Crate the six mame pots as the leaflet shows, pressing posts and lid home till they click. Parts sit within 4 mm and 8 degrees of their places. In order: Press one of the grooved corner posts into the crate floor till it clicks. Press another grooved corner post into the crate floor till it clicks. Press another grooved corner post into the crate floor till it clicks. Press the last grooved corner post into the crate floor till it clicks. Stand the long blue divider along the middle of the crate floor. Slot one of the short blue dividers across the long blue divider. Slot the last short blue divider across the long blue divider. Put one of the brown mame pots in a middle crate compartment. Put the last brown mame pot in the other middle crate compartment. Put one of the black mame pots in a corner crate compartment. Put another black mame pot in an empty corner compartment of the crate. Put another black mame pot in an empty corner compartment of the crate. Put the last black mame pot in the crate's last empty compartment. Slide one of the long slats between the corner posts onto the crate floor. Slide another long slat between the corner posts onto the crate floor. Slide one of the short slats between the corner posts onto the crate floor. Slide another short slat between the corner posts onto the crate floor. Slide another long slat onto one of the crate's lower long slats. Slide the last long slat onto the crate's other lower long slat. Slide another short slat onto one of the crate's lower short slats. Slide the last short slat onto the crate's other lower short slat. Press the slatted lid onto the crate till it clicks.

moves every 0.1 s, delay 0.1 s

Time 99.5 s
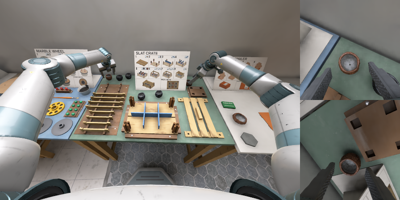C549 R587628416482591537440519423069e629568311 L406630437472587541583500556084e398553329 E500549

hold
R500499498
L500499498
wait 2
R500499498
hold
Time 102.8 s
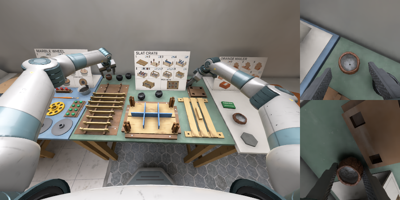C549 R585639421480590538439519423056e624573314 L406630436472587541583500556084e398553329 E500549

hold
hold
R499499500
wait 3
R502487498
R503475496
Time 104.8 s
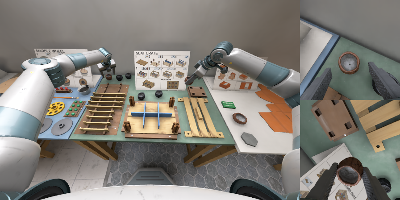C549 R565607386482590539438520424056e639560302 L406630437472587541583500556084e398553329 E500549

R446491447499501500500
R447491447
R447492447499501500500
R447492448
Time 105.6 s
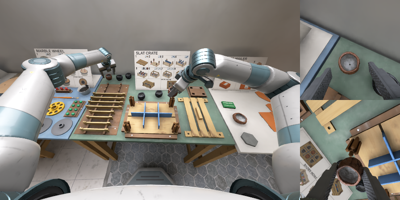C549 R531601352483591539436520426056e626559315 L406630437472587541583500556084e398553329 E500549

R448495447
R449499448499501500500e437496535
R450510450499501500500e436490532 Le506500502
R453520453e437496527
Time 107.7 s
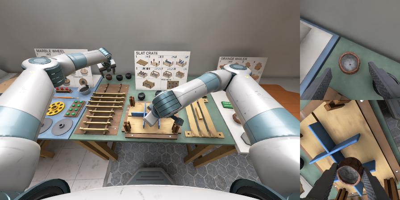C549 R502619323484591539434520427056e587561334 L406630437472587541583500556084e398552329 E500549

R502519499
R502524499
R501526499
R501525499
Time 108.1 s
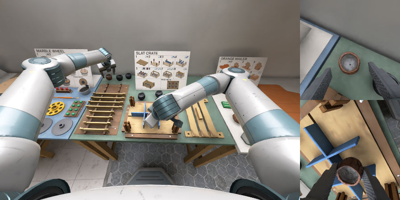C549 R502624323484591539434520427056e588566333 L406630437472587541583500556084e398552329 E500549

R501520499
R500515499
hold
hold
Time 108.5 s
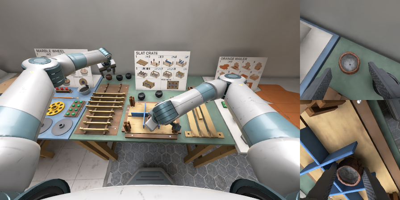C549 R502632323484591539434520427056e589572332 L406630437472587541583500556084e398552329 E500549

hold
hold
L498505502
L495511506
L492518510
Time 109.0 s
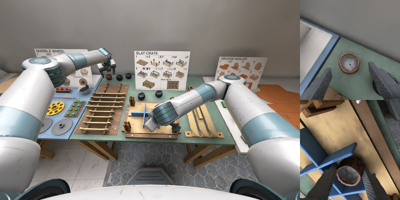C549 R502633323484591539434520427056e589573332 L406630437472587541583500556084e399553330 E500549

L490522512
L492521511
L494517508
L497509504
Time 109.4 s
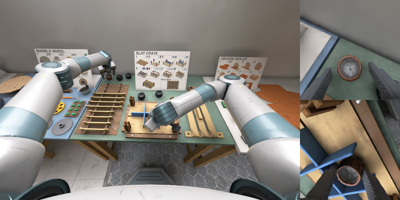C549 R502633323484591539434520427056e589573332 L403637441472587541583500556084e404558331 E500549

hold
hold
hold
R501501499500500500510 L500499498500500500460
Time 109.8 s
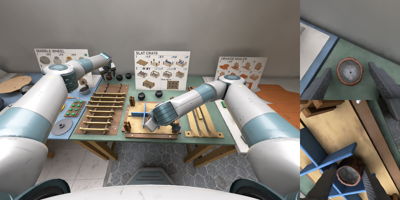C549 R502633323484591539434520427056e589573332 L402640442472587541583500556084e407561332 E500549

R501501499500500500505 L500499498500500500460
L501498498500500500460
L501498498500500500490
L501498498500500500490
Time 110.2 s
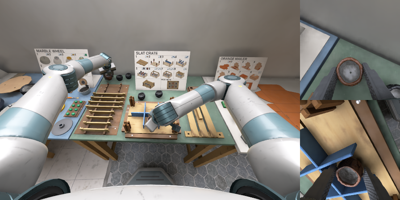C549 R502633323484591539434520427061e589573332 L402640442472587541583500556056e407561332 E500549

L501498498500500500490
hold
hold
hold
R500499499
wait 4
L502498497
L502497497
L502497497
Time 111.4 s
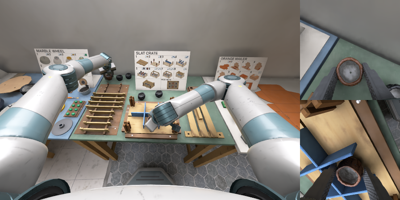C549 R502633323484591539434520427061e589573332 L403640442472587541583500556056e407561332 E500549

hold
hold
R502487496e500489502 L501486497
R503474494e500478505 L503473496
R502455494 L509457490500498500500
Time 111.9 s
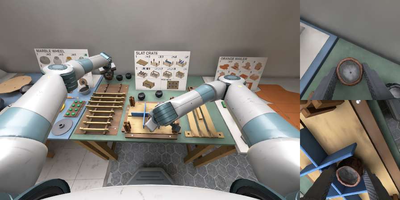C549 R502632323484591539434520427061e589572332 L403639442472587541583500556056e406560332 E500549

R503444498500499499500 L516448481500495500500
R510441509499494498500 L528446471500492500500
R520446521498487496500 L536452462500490500500
R529459532496482494500 L544461455499488500500
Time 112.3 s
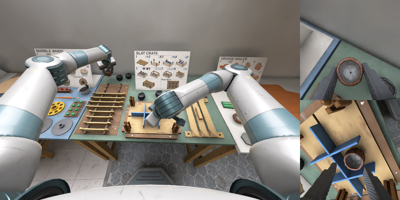C549 R503617322484591539436520426061e590559334 L408625438470586541580499560056e401550330 E500549

R535471538496478493523 L549469451499486501500
R537481541496477493500 L552476449499486500500
R538487542496476493500 L552482448499485500500
R538491542497476493500 L552487447499485500500
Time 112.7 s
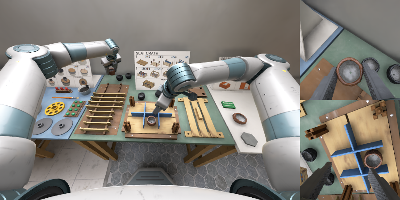C549 R513606334483594531455520413084e607548328 L422613423465586536571500570056e398540329 E500549

R537494542497475493500 L553490446499485500500
R538496542497475493500e527493482 L554493445499485500500
R538498542497475493500 L554495445499485500500e531493510
R538498542497476493500 L554497445499484500500e535496511
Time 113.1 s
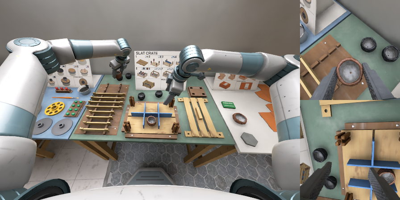C549 R525604348483596522483519403084e620546320 L439610406460586530559499581056e403536331 E500549

R538499542497476493500 L554498445499484500500
R538500542497476492500 L555500445500485500500
R538501543497476492500 L555501445500485500500e546489509
R538501543497475492500 L554502445499485500500e553478507
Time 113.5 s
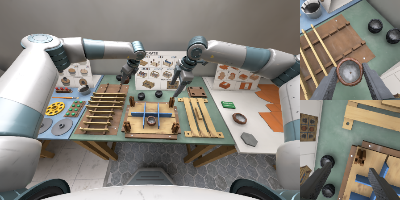C549 R537604362486598513511515402084e624544318 L456609389455587523544499590056e413535334 E500549

R538502542497475492500 L554501445499485500500e555477505
R539503542497475492500 L554503444499484500500e557479503
R538505542497476492500 L554504445499484500500e556488502
R536508541497477492500 L554506445500485500500e553496501
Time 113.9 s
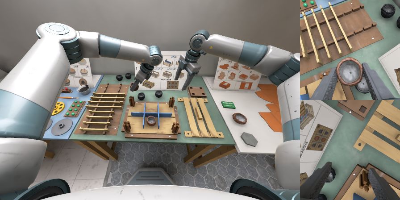C549 R550604377491599506539509408084e621544319 L474610372452586515529500596056e429528336 E500549

R534511538497479493500 L553509446499485500500e555499499
R527514530498483494500 L550513448500486500500e555499497
R519515521499488495500 L545517453500487500500e550502496
R510511511500493497500 L534519464500490499500e537510498
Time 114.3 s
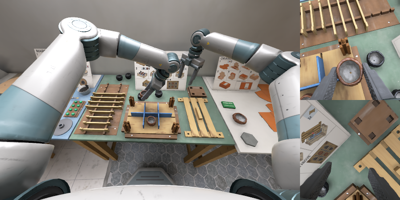C549 R561608389497600500560501420084e616544322 L492613355450586506512500599056e447525335 E500549

R503506504 L522519476500493499500
L511514487
hold
hold
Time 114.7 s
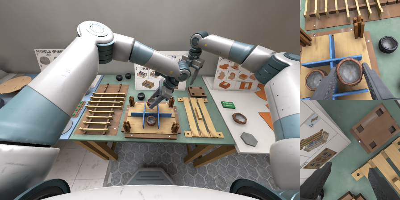C549 R564611392500600499565500424084e614545324 L501619346449586502503500600056e456528335 E500549

hold
hold
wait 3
R498498499 L497499500
R497498499 L497500500
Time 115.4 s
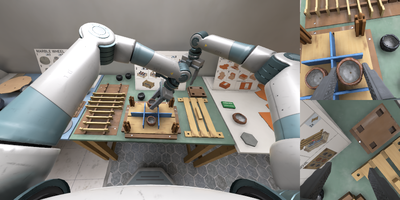C549 R564611392500600499565500424084e614545324 L501620345450586502502500600056e457529335 E500549

hold
hold
hold
L499504499
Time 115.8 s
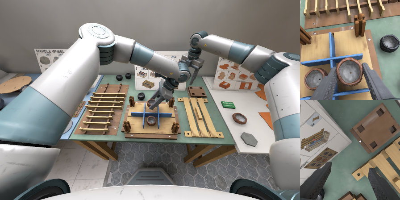C549 R563611392500600499565500424084e614545324 L501620346450586502502500600056e457529335 E500549

L499510498
L499518498
L499524498
L499527499
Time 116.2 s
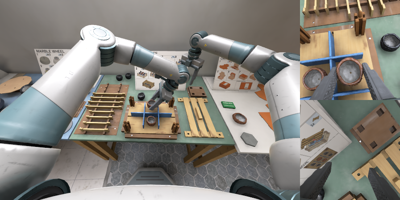C549 R563611392500600500565500424084e614545324 L501623346450586502502500600056e457531335 E500549

L499525499
L499520499
L499514499
L499507499
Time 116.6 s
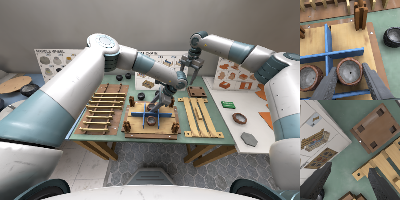C549 R563611392500600499565500424084e614545324 L501632346449586501502500600056e458537336 E500549

hold
hold
L499500499500500500510
L499500499500500500505
hold
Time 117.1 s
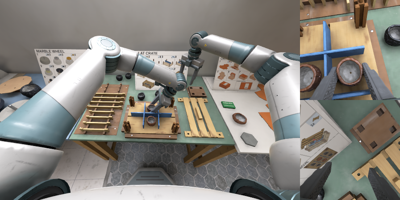C549 R563611393500600500565500424084e614545324 L501633346450586502503500600056e458538336 E500549

hold
hold
hold
L499497499
L499488499
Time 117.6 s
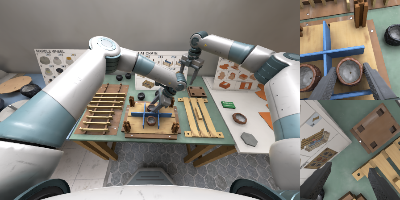C549 R563611392500600499565500424084e614545324 L501634346449586501503500600061e458538336 E500549

L499476499
L497460501500501500500
L495448504500502500500
L487443513499505499500
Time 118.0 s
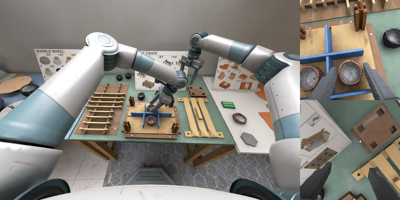C549 R563611392500600499565500424084e614545324 L501628346450586502503500600061e457534336 E500549

L479445524499509499511
L468456536499513499500
R497499499 L462468545499517499500
R489501497 L458480550498519498500
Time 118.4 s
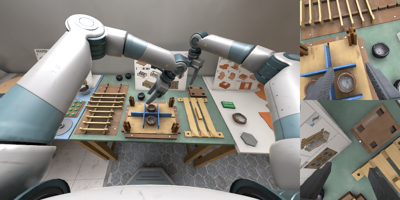C549 R563611393500600500565500424084e614545324 L495610353451587505511500599072e449523335 E500549

R478504496 L456488553498520498500e459494499
R462508493 L455494554499520498500e458497498
R449511492 L454497555499520498500
R440512490 L454499555499520498500
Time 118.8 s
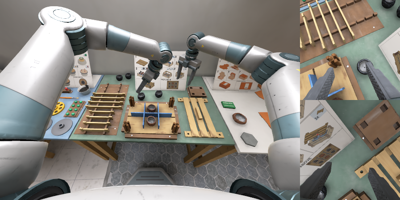C549 R558612392500600500565500424084e611546325 L482605370455588513533502595072e435520334 E500549

R435513490501500500500 L455499555499521498500
R433515489 L455500554500521498500
R434518489 L455500554500521498500
R439521490 L455501553500521498500
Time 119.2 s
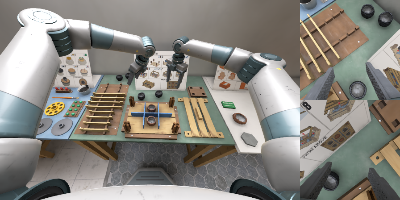C549 R538617389500600500565500424084e600549330 L467605388461590521553503585072e422521333 E500549

R447523491 L456503554499520498500
R461523493 L457505554499520498500
R475521495 L457507554499520498500
R488513497 L458511552500520498500
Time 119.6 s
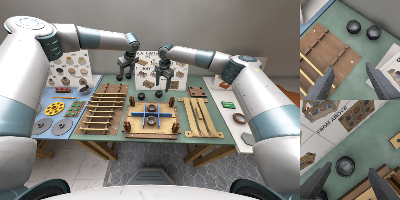C549 R520624386500600500565500424084e588553335 L453607406469591528571503570072e412525331 E500549

R495507498 L459515551500520498500
L460522549500519498500
L463529546500518498500
R500499499 L469538538500515498500
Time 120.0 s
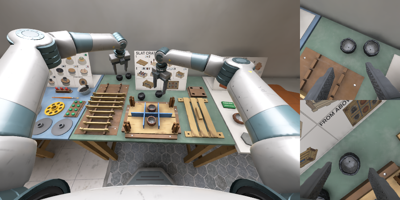C549 R517628386500600500565500424084e586555335 L439611423478592532585502553072e407533331 E500549

L477543529500512499500
L486540518501508499500
L494532509
L498519502
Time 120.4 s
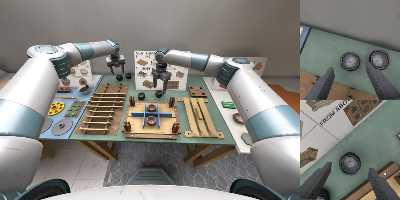C549 R517628385500600500565500424084e586555335 L430624434485593534592501539072e408544333 E500549

hold
L501502498500500500500
hold
hold
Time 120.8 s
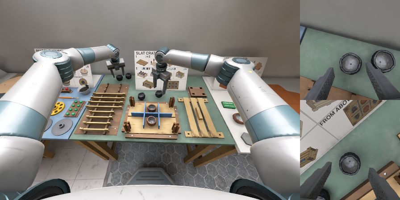C549 R517628385500600500565500424084e586555335 L429629435486593535593500538072e409548333 E500549

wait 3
R501499499 L501498498
R502499499 L502498498
hold
hold
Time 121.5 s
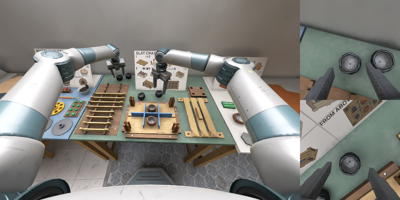C549 R517628386500600500565500424084e586555335 L430629435486593534593500538072e409548333 E500549

hold
hold
R500507499 L500499498
R500515499
R500524500
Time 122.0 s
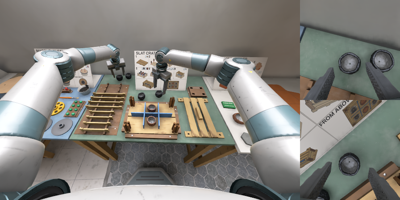C549 R518628386500600500565500424084e586555335 L430629435486593534593500538072e409548333 E500549

R500527501
R500526500
R500521500
R500512499
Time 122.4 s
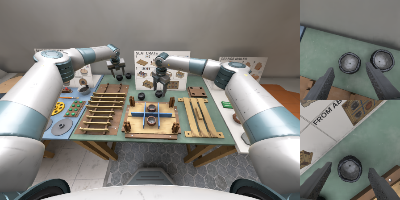C549 R517637386500600500565500424084e585560335 L430629435486593534593500538072e409548333 E500549

hold
R500501499
hold
R500499499500499500460
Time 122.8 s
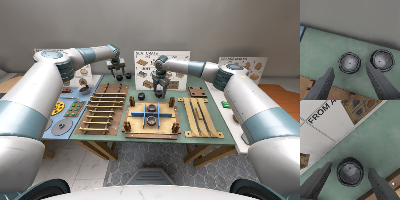C549 R517640386500600500565500424084e585562335 L430629435486593534593500538072e409548333 E500549

R500499499500499500460
R500499499500500500460
R501499499500500500460
R501499499500500500490
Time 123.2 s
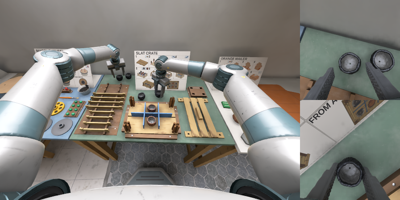C549 R517640386500600500565500424055e585562335 L430629435486593534593500538072e409548333 E500549

R501499499500500500490
R501499499500500500490
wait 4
R500488498
R499477496
R494462489
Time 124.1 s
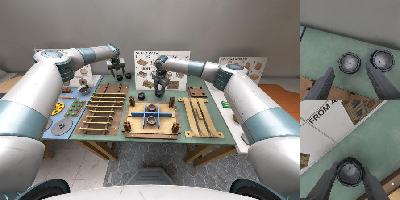C549 R517639386500600500565500424055e585562335 L430630435486593534593500538072e409548333 E500549

R489454480
R481455467
R475461456
R470472448
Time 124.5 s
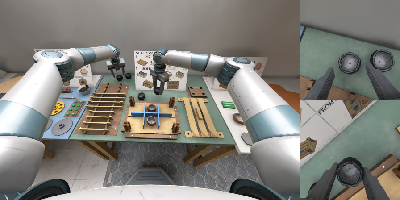C549 R513625379500600501565501424055e586555335 L430629435486593534593500538072e409548333 E500549

R468480443
R466487441
R466492439
R465496439
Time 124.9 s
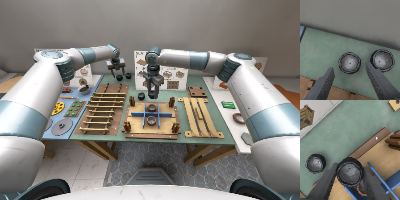C549 R503619362500600501565501424055e585551336 L430629435486593534593500538072e409548333 E500549

R465498439500501500500
R465500439e471500505
R466500439
R468501442
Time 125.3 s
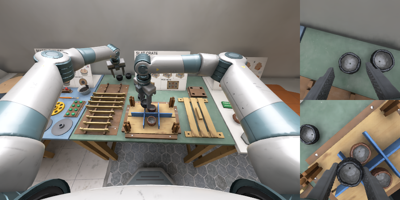C549 R491619342500600501565501424055e577551337 L430630435486593534593500538072e409548333 E500549

R471501447
R477503458
R483503469
R490502481
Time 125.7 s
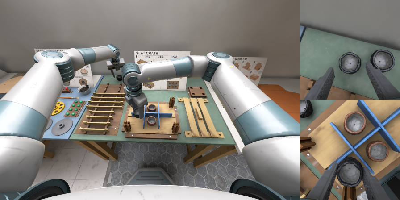C549 R482620326501600501564501424055e566551338 L430630435486593534593500538072e409548333 E500549

hold
hold
hold
R501499499
hold
